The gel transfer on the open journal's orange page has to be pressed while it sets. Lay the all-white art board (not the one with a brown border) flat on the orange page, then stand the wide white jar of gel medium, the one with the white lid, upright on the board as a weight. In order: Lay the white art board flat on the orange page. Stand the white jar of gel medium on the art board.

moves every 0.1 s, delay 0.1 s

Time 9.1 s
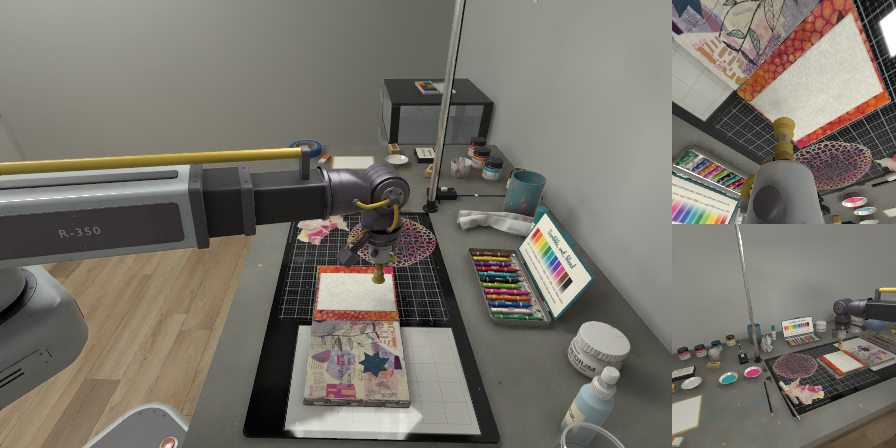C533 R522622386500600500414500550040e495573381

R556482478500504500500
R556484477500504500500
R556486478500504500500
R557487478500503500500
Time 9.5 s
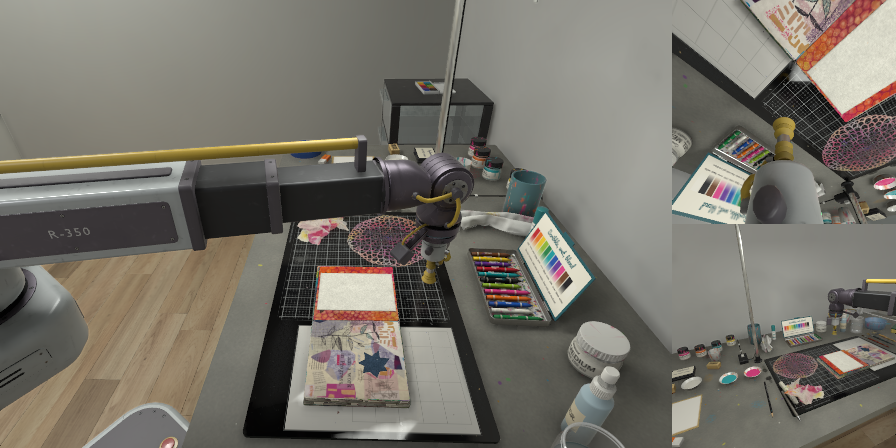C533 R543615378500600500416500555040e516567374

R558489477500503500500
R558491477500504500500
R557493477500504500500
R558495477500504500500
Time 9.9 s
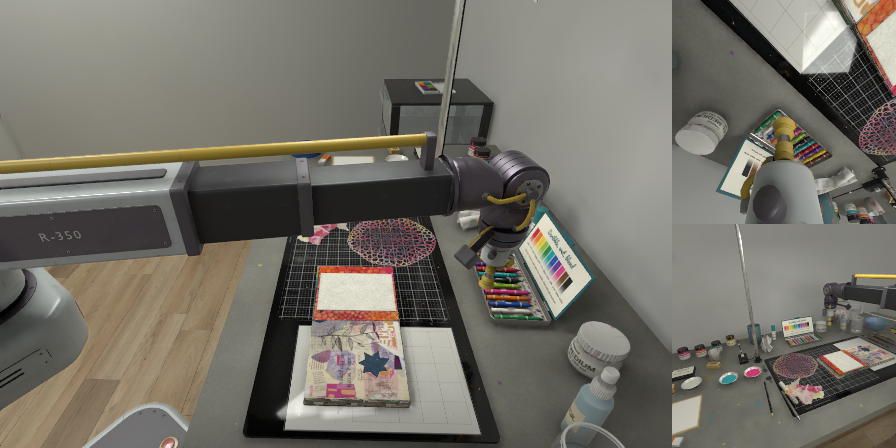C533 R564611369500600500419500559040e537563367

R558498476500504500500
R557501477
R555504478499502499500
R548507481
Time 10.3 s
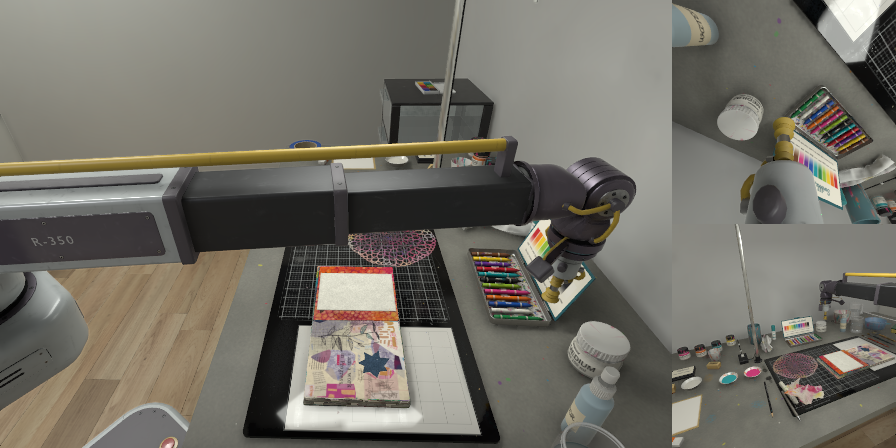C533 R586610360499600501422499562040e559562359

R538509485
R524508490
R513506495
hold
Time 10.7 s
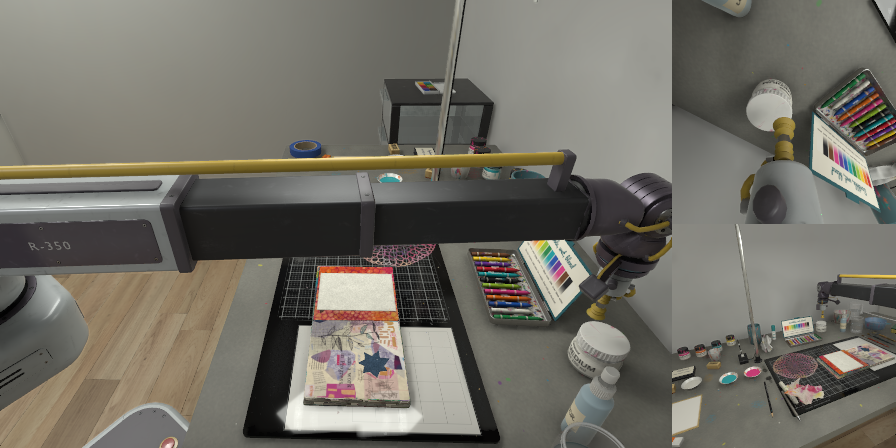C533 R599613354500600500422500563040e574564354

hold
R500500500
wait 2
R504504499500500500460
R509508497
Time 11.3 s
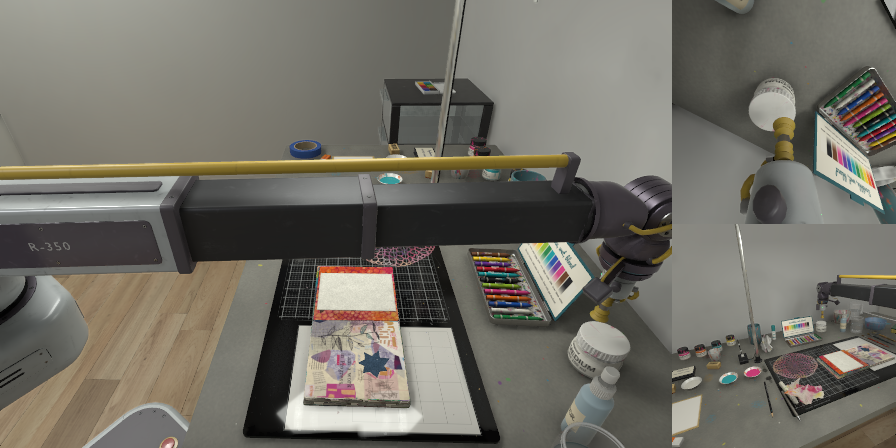C533 R600614354500600500422501563040e575565353

R512516495
R512520495
R508519497
R504515499
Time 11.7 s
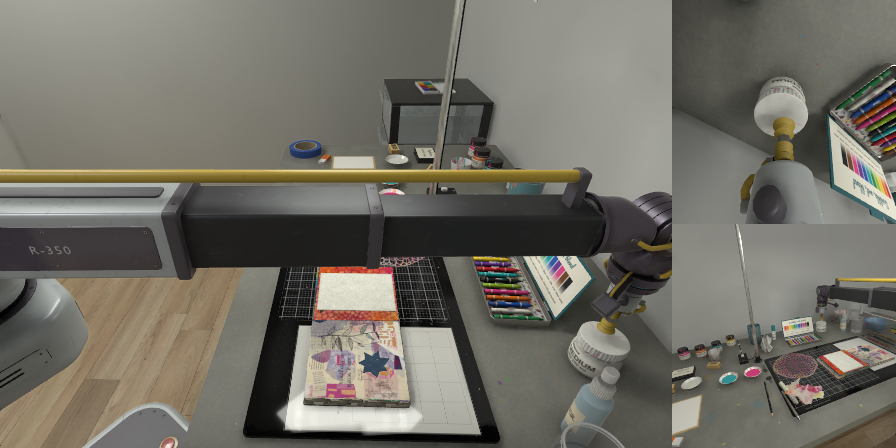C533 R604620352500600500422500563040e579570352

R500512499
R499509500
R500506500
hold
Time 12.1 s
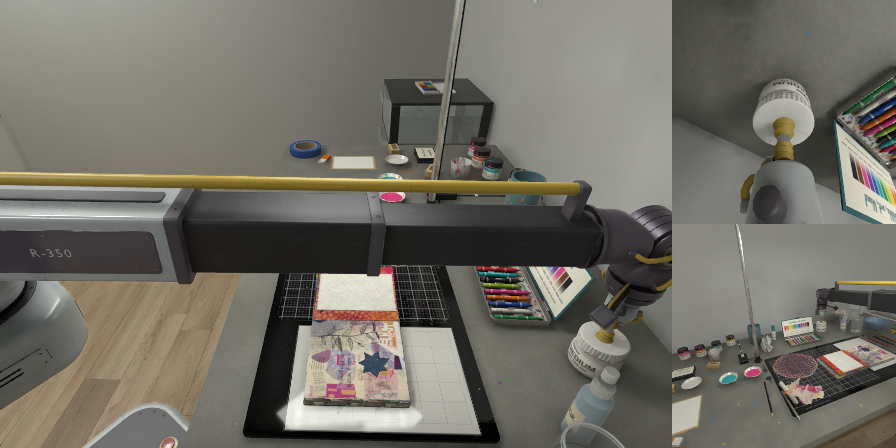C533 R605623352501600500422501562000e580574352

hold
R500498500
R499492500
R495480499
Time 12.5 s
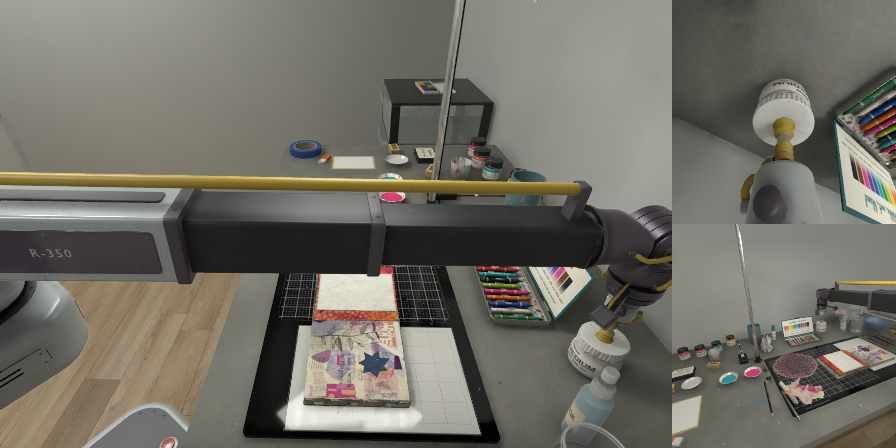C533 R605623352500600500422500563000e580574352

R489471498
R485473499
R485480500
R490488501
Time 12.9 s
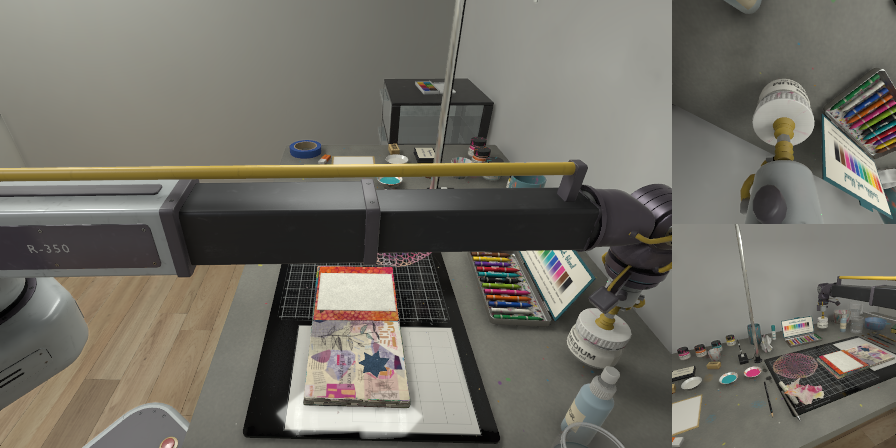C533 R601614352500600500422501562000e576567351

hold
hold
hold
hold
R493496502
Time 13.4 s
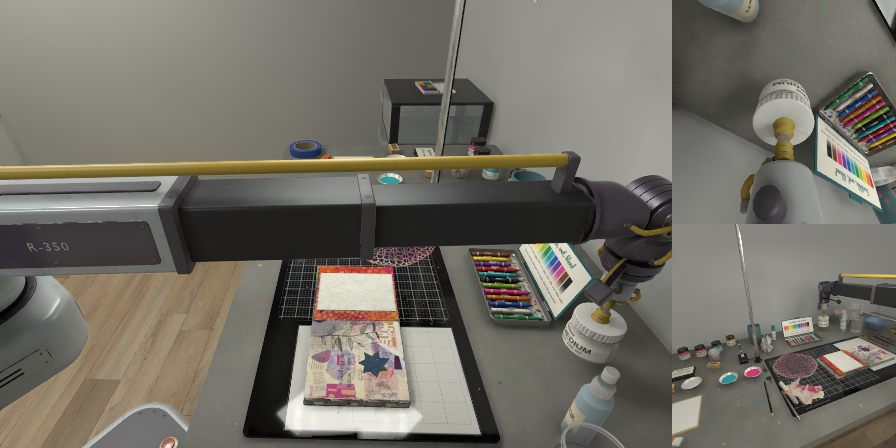C533 R599612352500600500422500563000e574564352

R485491504
R471485509
R460483513
R451483518
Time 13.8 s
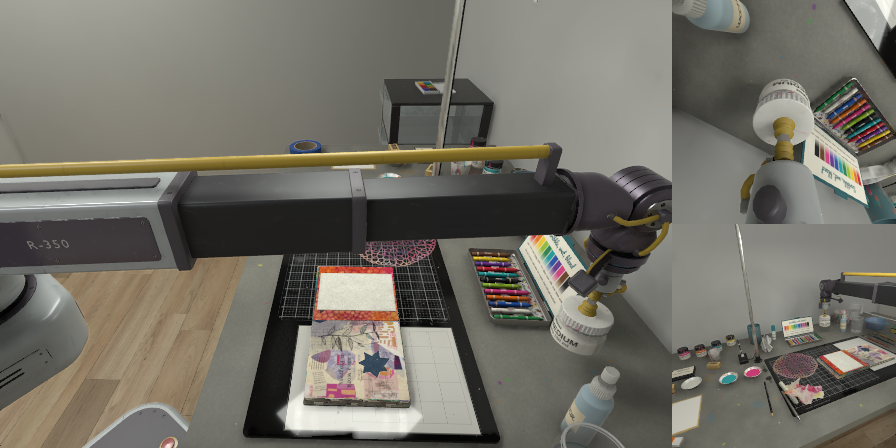C533 R592609354500600500422501562000e569562353

R446485521
R443489523
R443492523
R443494524
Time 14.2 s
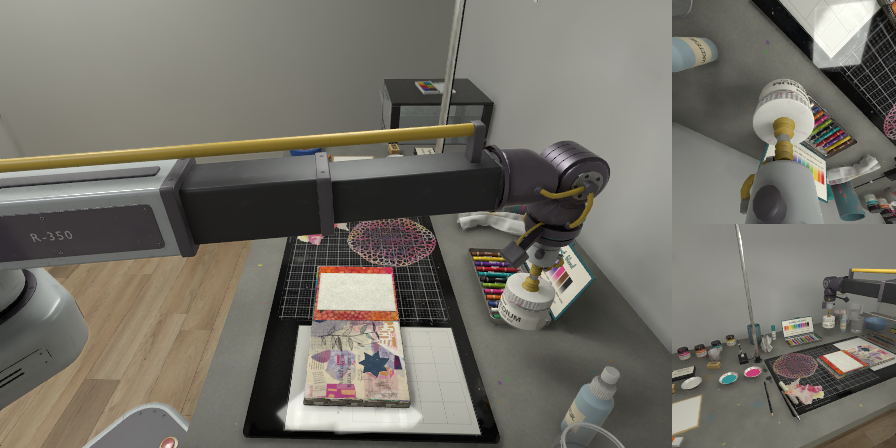C533 R572604362501600500422501562000e549557360

R444495524
R444498526
R443500526
R443502526
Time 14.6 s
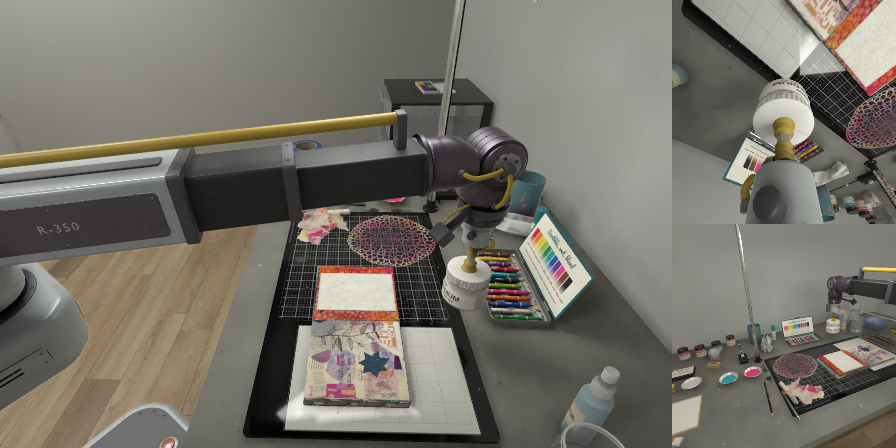C533 R550603372501600499422501562000e528556368

R444504525
R444507526
R445510526
R447514525
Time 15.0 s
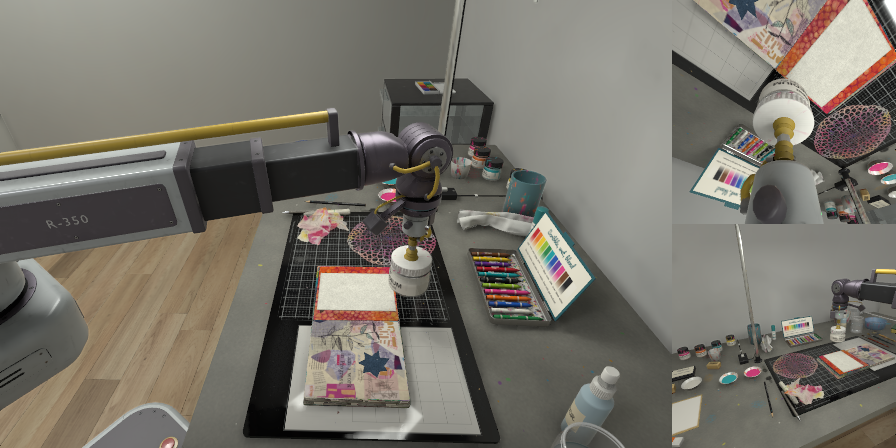C533 R529605382501600499422501563000e507557376

R451517524
R460522519
R471523514
R485520507
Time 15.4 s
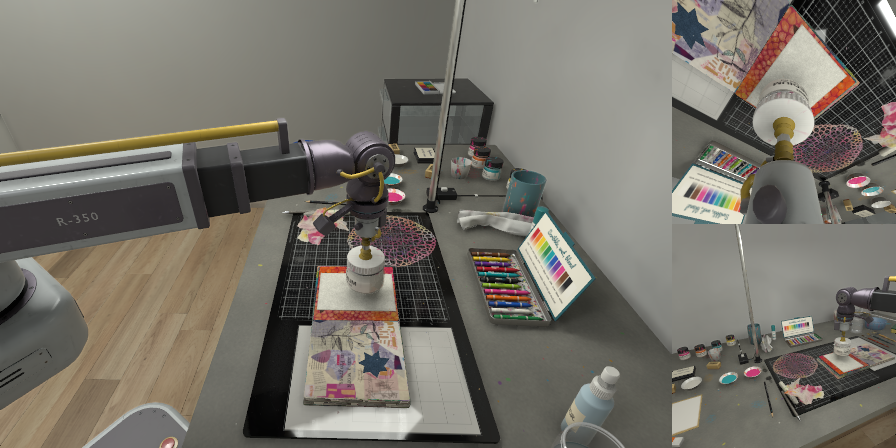C533 R512612390501600499422501562000e489563383

R494515503
R499511501
R501509500
hold
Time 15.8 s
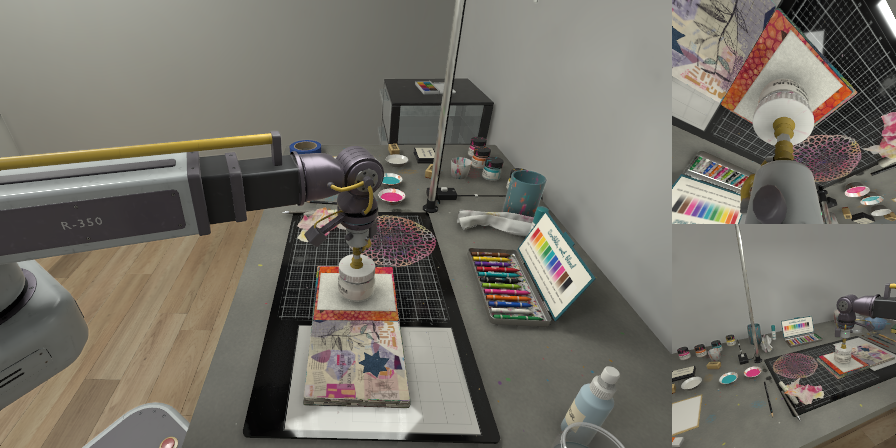C533 R509618392500600500422501563000e485568384

hold
R500503500500500500530
hold
hold
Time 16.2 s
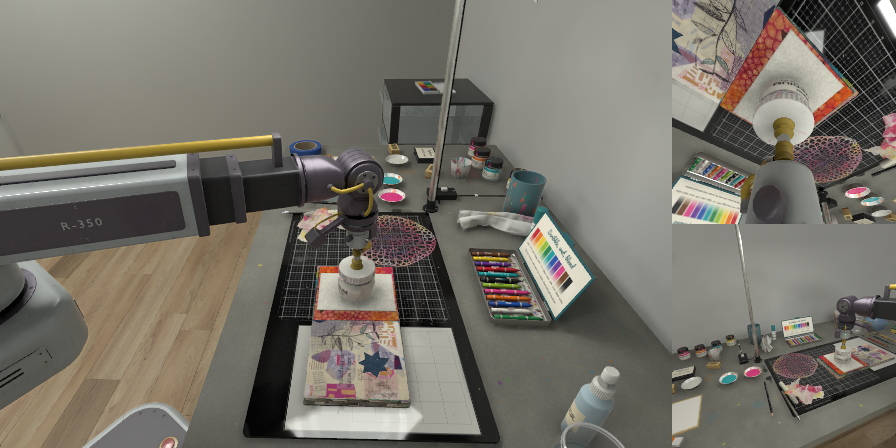C533 R509618392501600500422501563000e485569384

hold
R500500500
hold
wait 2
R500493500
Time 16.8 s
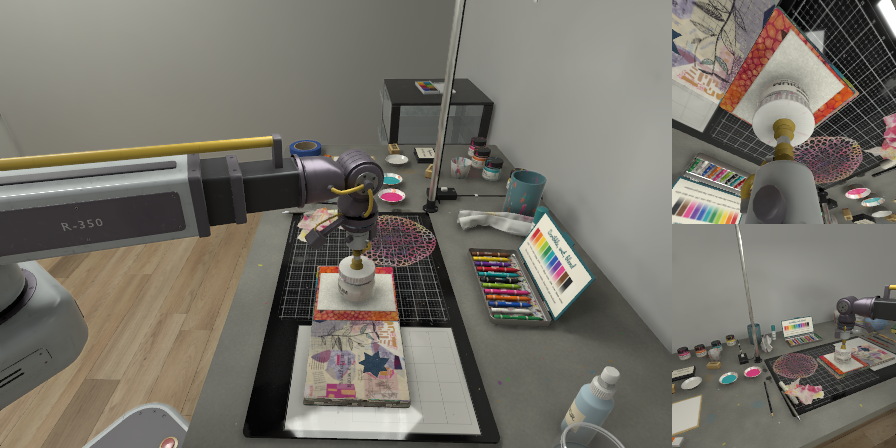C533 R509619392500600500422500563040e485569384

R500483500
R498469499
R496458498
R492452497
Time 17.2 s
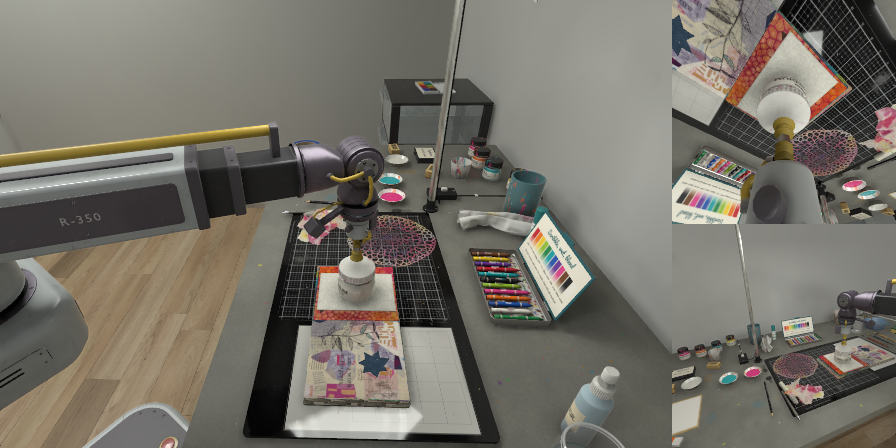C533 R509611392500600500422500563040e485565384

R490453496
R490463496
R492474497
R495486498
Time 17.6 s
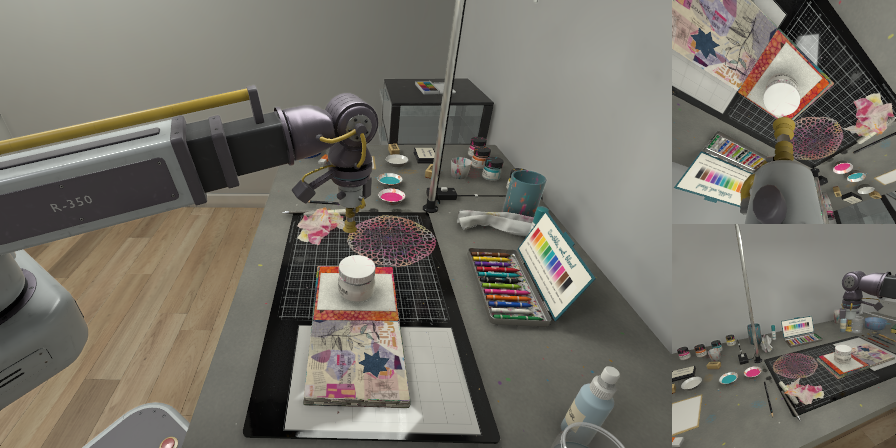C533 R505595390501600500422501563040e482551383

hold
hold
hold
hold
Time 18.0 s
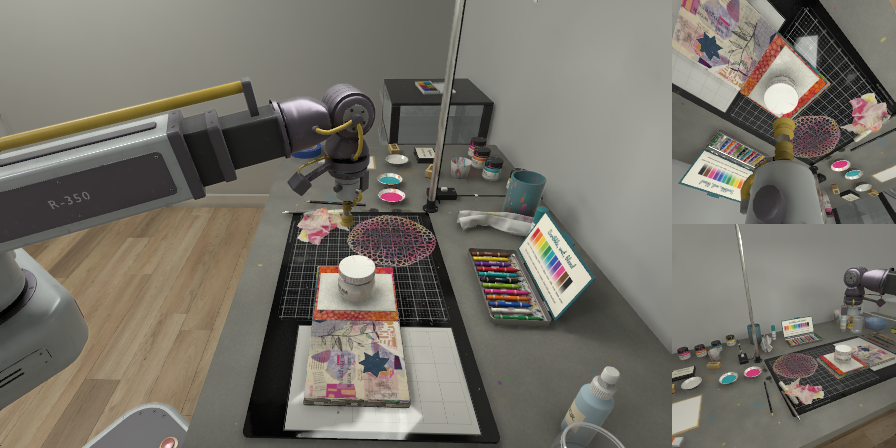C533 R504593390500600500422500563040e481548382

hold
hold
hold
hold
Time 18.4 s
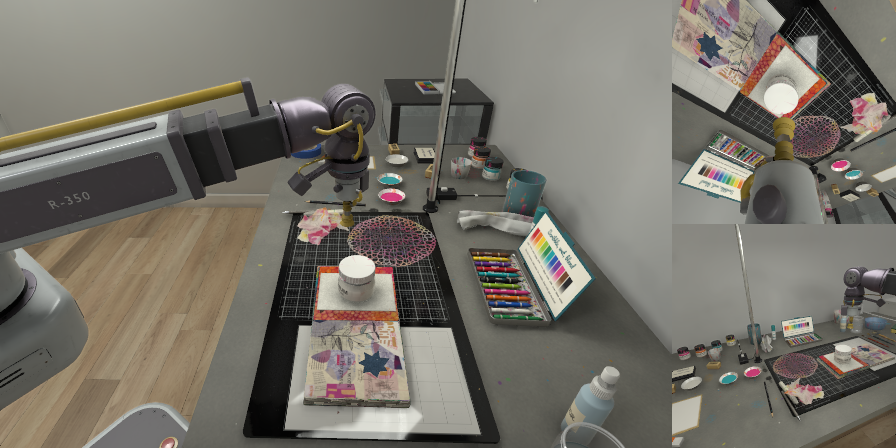C533 R504593390500600500422500563040e481548382

hold
hold
hold
hold
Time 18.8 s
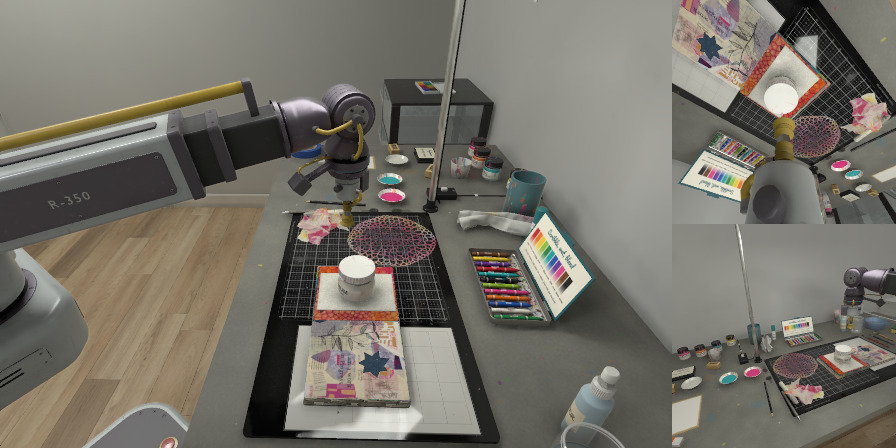C533 R504593390500600500422500563040e481548382

done
